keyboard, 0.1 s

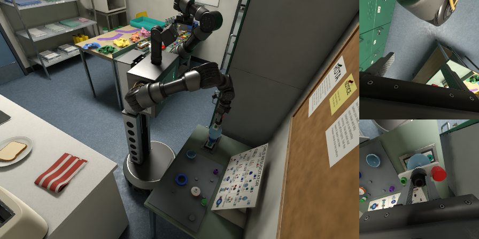R 343 807 870, 0 100 0, 57 0 82, 29. L 68 446 1336, 0 99 16, -97 -4 24, 110. Base. Camera 1807, 6 69 72, 100 -9 0

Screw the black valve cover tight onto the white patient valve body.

R> w1
